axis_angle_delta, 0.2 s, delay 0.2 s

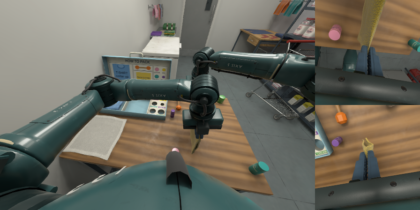R 547 -123 197, 7 -9 -99, -1 -100 9, 4. L 330 -117 197, 0 -21 -98, 0 -98 21, 4. Base. Head 8 45. Camera 110 11 556, 70 10 -71, 14 -99 0

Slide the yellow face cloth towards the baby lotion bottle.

right position: 0.2 -5.1 -3.1; rotation: -1.00 0.00 0.00 2.6; gripper: 0.0
left position: 0.4 -4.9 -3.1; rotation: -1.00 -0.02 -0.01 3.8; gripper: 0.0
base: 0.0 0.0 0.0
head: 0.1 0.0
